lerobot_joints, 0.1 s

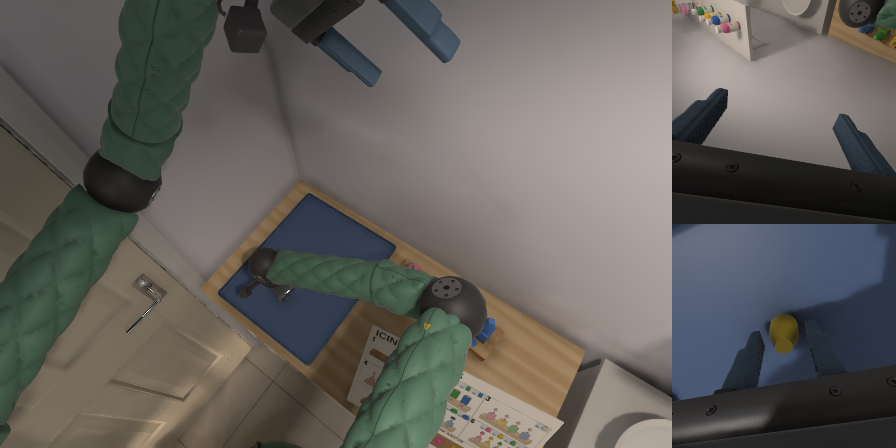R joints 77 22 -113 98 -109 65 -69, 670 17 36, 0 0 -100, 48 88 0, 44. L joints 91 -6 -35 86 -95 97 -115, 659 -280 911, 0 -75 -67, 42 61 -68, 110. Torso joints 921. Base. Camera 335 -315 1169, 46 17 -87, 25 -97 -6
{"right_j1.pos": 76.6, "right_j2.pos": 22.5, "right_j3.pos": -113.3, "right_j4.pos": 98.2, "right_j5.pos": -108.6, "right_j6.pos": 64.6, "right_j7.pos": -68.6, "right_grip.pos": 40, "left_j1.pos": 90.9, "left_j2.pos": -5.7, "left_j3.pos": -34.9, "left_j4.pos": 86.5, "left_j5.pos": -94.7, "left_j6.pos": 96.6, "left_j7.pos": -114.7, "left_grip.pos": 100, "t1.pos": 921.1, "forward.pos": 0.0, "left.pos": 0.0, "turn_left.pos": 0.0}

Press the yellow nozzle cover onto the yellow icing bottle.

{"right_j1.pos": 75.7, "right_j2.pos": 22.2, "right_j3.pos": -113.7, "right_j4.pos": 97.2, "right_j5.pos": -109.4, "right_j6.pos": 63.9, "right_j7.pos": -68.7, "right_grip.pos": 40, "left_j1.pos": 91.0, "left_j2.pos": -5.8, "left_j3.pos": -34.9, "left_j4.pos": 86.5, "left_j5.pos": -94.7, "left_j6.pos": 96.6, "left_j7.pos": -114.7, "left_grip.pos": 100, "t1.pos": 921.2, "forward.pos": 0.0, "left.pos": -0.1, "turn_left.pos": 0.0}
